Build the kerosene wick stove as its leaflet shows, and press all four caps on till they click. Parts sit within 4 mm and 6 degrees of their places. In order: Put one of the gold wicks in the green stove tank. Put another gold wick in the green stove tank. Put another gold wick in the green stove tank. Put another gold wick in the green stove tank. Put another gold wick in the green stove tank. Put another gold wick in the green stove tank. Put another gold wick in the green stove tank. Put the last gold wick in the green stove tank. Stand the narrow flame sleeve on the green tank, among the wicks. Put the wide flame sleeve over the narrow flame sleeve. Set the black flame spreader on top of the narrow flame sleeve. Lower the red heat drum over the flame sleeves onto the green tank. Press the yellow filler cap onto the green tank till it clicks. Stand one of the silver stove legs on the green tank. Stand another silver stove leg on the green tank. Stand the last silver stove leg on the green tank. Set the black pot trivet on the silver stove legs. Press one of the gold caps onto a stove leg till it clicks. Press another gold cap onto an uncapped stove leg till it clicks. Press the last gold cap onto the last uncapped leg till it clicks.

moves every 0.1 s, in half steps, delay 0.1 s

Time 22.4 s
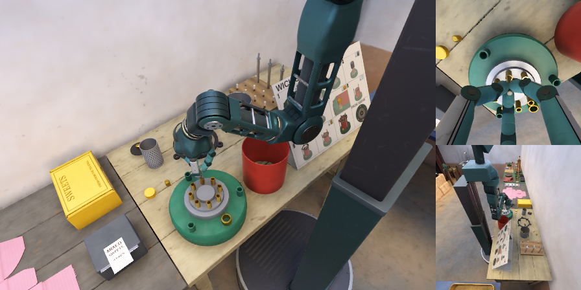C546 R476638359500600500586500449002t500493652i509505652m492505652e545611372

R498520500i482492489m518494490
Ri482492489m518494489
Rt500509495i482492489m518494489
Ri482492489m518494489
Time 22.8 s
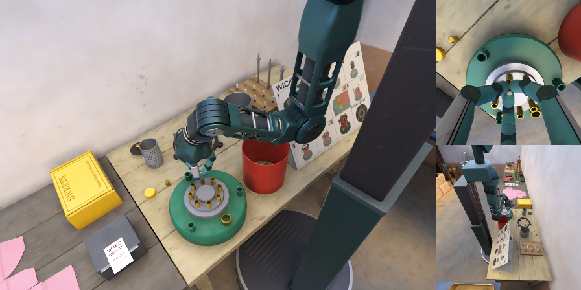C546 R476640359500600500586500449002t500492652i509505652m492505652e546611373

Rt500507496i486494492m514496492
R500500500t500503499i495498498m505498498
Rt500499500i501500500m499500500
Rt500499500i501501500
Rt500498499i501501499m499501499
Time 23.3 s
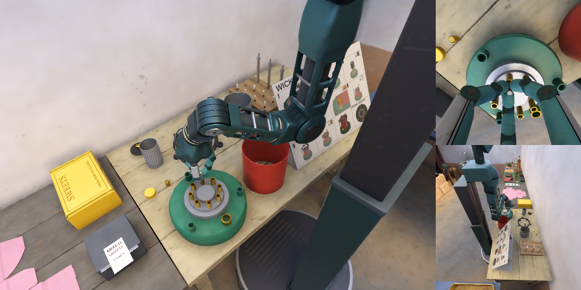C546 R476640359500600500586500449006t500491652i511506653m490506653e546611373

Rt500498499i502501499m498501499
R500498500t500494500i505503500m495503500
R500482500t500491500i507504500m493504500
R502466502500502500500t500492501i505503501
